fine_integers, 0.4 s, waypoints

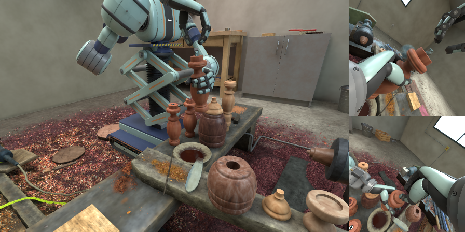R 471 -300 735, 5 12 -99, 87 49 10, 18, tips 15 32 124, 20 64 125, 4 65 125, -12 63 121. L 475 -321 605, -13 -97 -19, -99 13 2, 9, tips 13 -34 125, 21 -61 125, 5 -55 119, -15 -77 123. Camera 796 -819 722, -58 72 -38, 78 62 -3
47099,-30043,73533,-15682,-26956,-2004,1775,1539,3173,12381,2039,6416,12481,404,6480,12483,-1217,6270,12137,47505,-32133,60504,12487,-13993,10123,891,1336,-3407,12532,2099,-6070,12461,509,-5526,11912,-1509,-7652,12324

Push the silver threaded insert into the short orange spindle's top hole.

47121,-30033,73567,-15682,-26952,-2004,1398,1537,3420,12419,2062,6090,12515,405,6135,12489,-1219,6042,12141,47482,-32116,60532,12523,-14035,10096,56,1129,-5874,11720,2155,-5613,12364,494,-5123,11710,-1410,-6776,12270
